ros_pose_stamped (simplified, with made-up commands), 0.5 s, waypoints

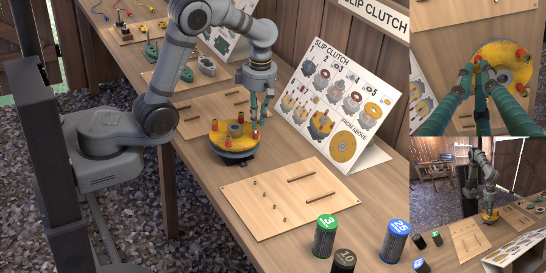R 524 -69 139, 1 0 -100, -84 -54 -1, 16. Base. Camera -142 -1132 1027, 33 72 -60, 91 -42 -1
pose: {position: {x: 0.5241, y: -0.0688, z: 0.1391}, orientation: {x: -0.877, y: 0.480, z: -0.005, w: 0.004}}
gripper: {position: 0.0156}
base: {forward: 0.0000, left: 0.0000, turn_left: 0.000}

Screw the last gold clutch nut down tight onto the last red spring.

pose: {position: {x: 0.5231, y: -0.0684, z: 0.1268}, orientation: {x: -0.924, y: 0.383, z: -0.002, w: 0.002}}
gripper: {position: 0.0085}
base: {forward: 0.0000, left: 0.0001, turn_left: 0.000}
